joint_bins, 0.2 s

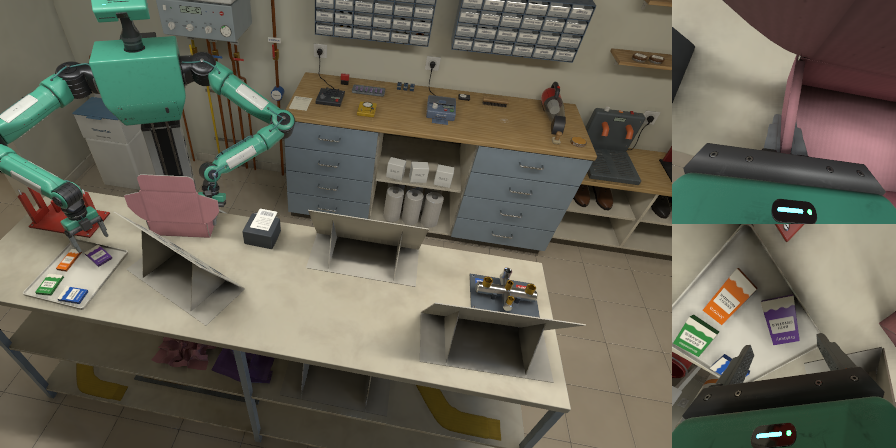R joints 75 46 -92 95 -104 71 -164, 624 -249 92, 10 6 -99, -57 82 -1, 94. L joints 55 48 -86 112 39 -64 56, 551 180 25, 40 -13 -91, -30 -95 0, 9. Torso joints 746. Base. Camera 1946 270 1308, -68 22 -70, 27 96 4

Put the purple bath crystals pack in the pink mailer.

121 120 126 114 125 120 121 176 128 128 128 128 128 128 128 10 128 128 128 128
